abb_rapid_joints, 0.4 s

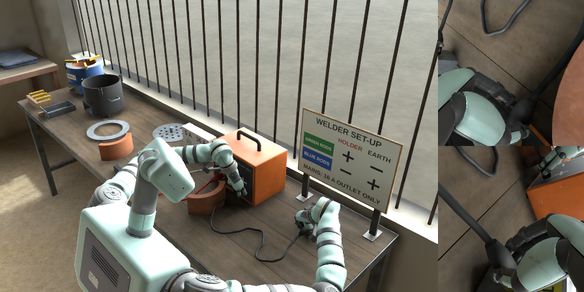R joints 78 52 -43 83 -111 75 101, 666 -137 54, 35 0 -94, 2 100 0, 16, tips 13 28 104, 18 55 106, 3 56 105. L joints 84 58 -51 93 -124 90 101, 633 172 64, 37 30 -88, 5 94 34, 15, tips 13 -25 104, 18 -53 106, 0 -54 105. Torso joints 104. Base. Camera -211 -712 1010, 56 65 -52, 75 -67 -3
T_ROB_R: MoveAbsJ [78.1,52.3,-42.8,82.7,-110.8,75.3,101.4], vmax, fine, tool0;
T_ROB_R: g_MoveTo 15.5;
T_ROB_R: Set_thumb [13.1,27.5,103.8];
T_ROB_R: Set_index [18.4,55.0,105.5];
T_ROB_R: Set_middle [3.3,56.3,105.0];
T_ROB_L: MoveAbsJ [84.2,57.8,-50.6,92.6,-124.0,89.6,101.1], vmax, fine, tool0;
T_ROB_L: g_MoveTo 15.4;
T_ROB_L: Set_thumb [12.5,-25.1,104.0];
T_ROB_L: Set_index [18.1,-52.6,105.8];
T_ROB_L: Set_middle [0.3,-53.6,105.2];
Set_torso [104.1];
Set_base [0.0,0.0,0.0];

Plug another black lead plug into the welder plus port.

T_ROB_R: MoveAbsJ [78.4,52.4,-42.9,82.7,-110.8,75.6,101.4], vmax, fine, tool0;
T_ROB_R: g_MoveTo 19.5;
T_ROB_R: Set_thumb [13.1,24.7,104.0];
T_ROB_R: Set_index [18.2,57.6,105.8];
T_ROB_R: Set_middle [4.0,58.7,105.4];
T_ROB_L: MoveAbsJ [84.3,58.0,-50.4,92.6,-124.0,89.5,101.0], vmax, fine, tool0;
T_ROB_L: g_MoveTo 18.9;
T_ROB_L: Set_thumb [12.8,-22.9,104.4];
T_ROB_L: Set_index [18.0,-54.8,106.1];
T_ROB_L: Set_middle [0.0,-55.6,105.5];
